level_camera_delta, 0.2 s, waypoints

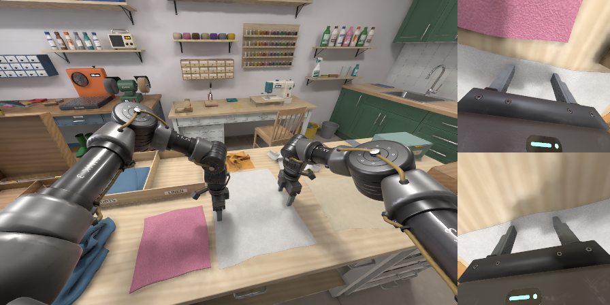R 262 573 471, 0 100 0, 18 0 -98, 75. L -45 573 399, 0 100 0, -17 0 98, 74. Base. Camera 1447, 0 57 82, 100 0 0

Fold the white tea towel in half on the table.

R500501500500500500499 L500501500500500500499 B500500500
